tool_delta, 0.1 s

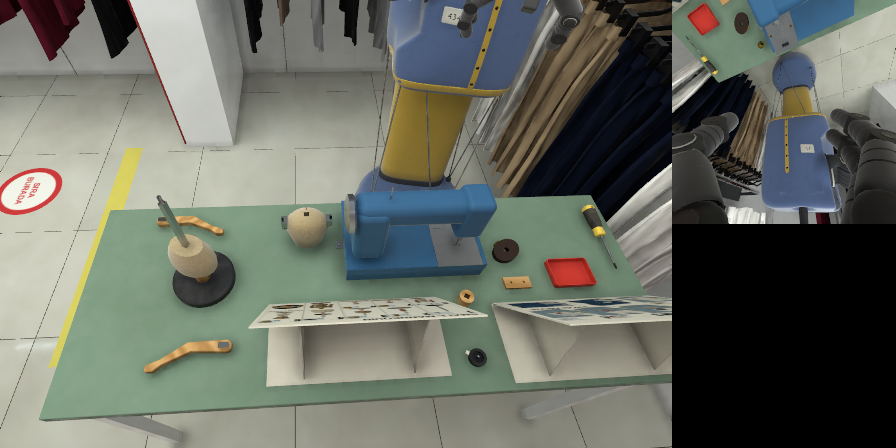R 312 340 650, 16 91 39, -92 0 39, 121, tips 0 -73 176, 15 71 178, -15 71 178. Base. Camera 904, 2 82 57, 100 -3 0

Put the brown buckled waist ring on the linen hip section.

R501490527506500512478t500511500i500487500m500488500
